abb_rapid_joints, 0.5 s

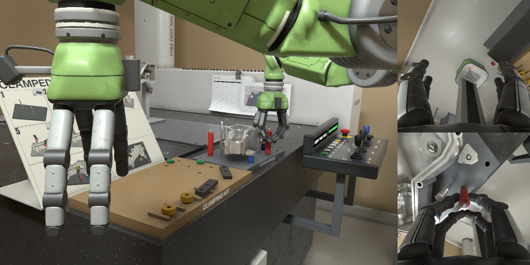R joints 30 -27 69 59 136 126 -108, 401 -385 926, 0 0 -100, -84 -55 0, 11, tips 19 -12 146, 18 15 146, -18 7 144, -18 -3 143. L joints 31 -26 86 51 123 144 -148, 415 396 1025, 0 0 -100, 49 -87 0, 126, tips 18 74 147, 18 -74 147, -18 -74 147, -18 74 147. Torso joints 820. Base. Camera 174 664 1157, 40 -89 -20, -91 -42 2
T_ROB_R: MoveAbsJ [30.4,-26.9,69.0,58.9,135.8,125.8,-108.0], vmax, fine, tool0;
T_ROB_R: g_MoveTo 11.4;
T_ROB_R: Set_thumb [18.6,-12.4,146.1];
T_ROB_R: Set_index [18.4,15.0,145.9];
T_ROB_R: Set_middle [-18.4,7.1,143.7];
T_ROB_R: Set_ring [-18.4,-3.0,143.5];
T_ROB_L: MoveAbsJ [30.9,-26.0,85.7,51.3,123.0,144.0,-148.2], vmax, fine, tool0;
T_ROB_L: g_MoveTo 126.1;
T_ROB_L: Set_thumb [18.4,74.0,146.6];
T_ROB_L: Set_index [18.4,-74.1,146.5];
T_ROB_L: Set_middle [-18.4,-74.1,146.5];
T_ROB_L: Set_ring [-18.4,74.1,146.5];
Set_torso [819.6];
Set_base [0.0,0.0,0.0];

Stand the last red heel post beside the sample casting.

T_ROB_R: MoveAbsJ [30.4,-26.5,68.0,58.9,136.5,124.7,-107.3], vmax, fine, tool0;
T_ROB_R: g_MoveTo 0.0;
T_ROB_R: Set_thumb [18.6,-7.4,143.6];
T_ROB_R: Set_index [18.4,6.0,142.4];
T_ROB_R: Set_middle [-18.4,0.0,140.7];
T_ROB_R: Set_ring [-18.4,3.5,140.0];
Set_base [0.0,0.1,0.0];
